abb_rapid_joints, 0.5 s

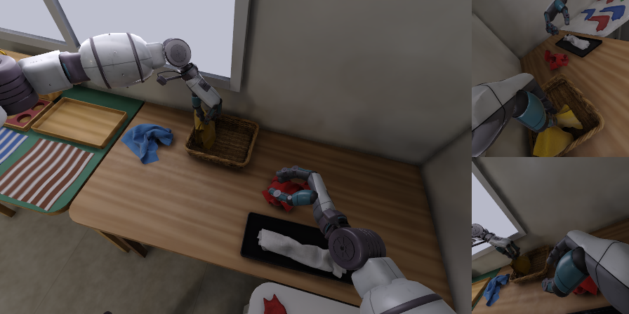R joints 100 77 -89 118 103 -12 44, 674 -216 200, 2 86 -52, 100 -3 0, 37, tips 21 29 153, 30 87 154, 6 87 154. L joints 109 38 -83 76 108 -65 -51, 836 131 140, -1 5 -100, -14 99 5, 0, tips 22 -43 154, 30 -62 155, 5 -64 156. Torso joints 409. Base. Camera 314 -219 777, 54 22 -81, 46 -88 7
T_ROB_R: MoveAbsJ [100.4,77.4,-88.6,117.6,103.0,-12.5,43.7], vmax, fine, tool0;
T_ROB_R: g_MoveTo 37.3;
T_ROB_R: Set_thumb [21.1,29.1,153.1];
T_ROB_R: Set_index [29.8,87.0,154.3];
T_ROB_R: Set_middle [5.8,86.8,154.0];
T_ROB_L: MoveAbsJ [109.3,37.9,-83.3,75.8,108.1,-65.3,-50.7], vmax, fine, tool0;
T_ROB_L: g_MoveTo 0.1;
T_ROB_L: Set_thumb [21.8,-42.6,154.2];
T_ROB_L: Set_index [29.9,-62.3,154.8];
T_ROB_L: Set_middle [5.5,-63.8,155.6];
Set_torso [409.2];
Set_base [0.0,0.0,0.0];

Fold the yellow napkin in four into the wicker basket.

T_ROB_R: g_MoveTo 37.5;
T_ROB_R: Set_thumb [21.2,29.2,153.2];
T_ROB_R: Set_index [29.7,87.0,154.3];
T_ROB_R: Set_middle [5.8,86.8,153.9];
T_ROB_L: MoveAbsJ [109.5,37.6,-83.6,75.7,107.7,-65.3,-50.3], vmax, fine, tool0;
T_ROB_L: g_MoveTo 0.0;
T_ROB_L: Set_thumb [22.7,-61.2,148.7];
T_ROB_L: Set_index [29.2,-51.6,151.1];
T_ROB_L: Set_middle [6.0,-57.9,152.3];
Set_base [-0.2,-0.1,0.0];
